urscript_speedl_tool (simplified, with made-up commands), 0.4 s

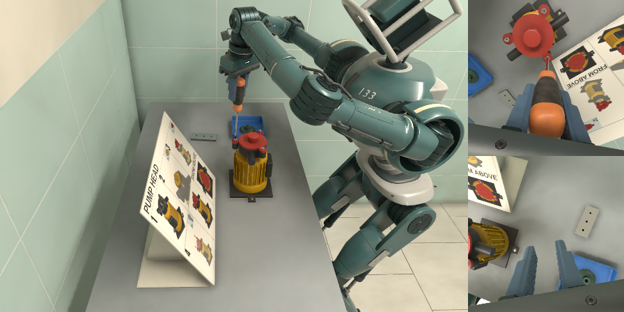R 8 530 1137, -35 91 -23, -53 1 85, 24. L 21 472 934, -6 100 6, -71 0 -70, 29. Base. Camera 808, 2 59 80, 100 -3 0

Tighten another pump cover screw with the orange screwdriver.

right: speedl(in_tool([0.000, 0.000, 0.000, 0.00, 0.00, 0.00]), a=5)
right: rq_move(198)
left: speedl(in_tool([-0.002, -0.001, -0.017, 0.00, 0.00, -0.03]), a=5)
left: rq_move(255)
set_base([0.000, 0.000, 0.000])
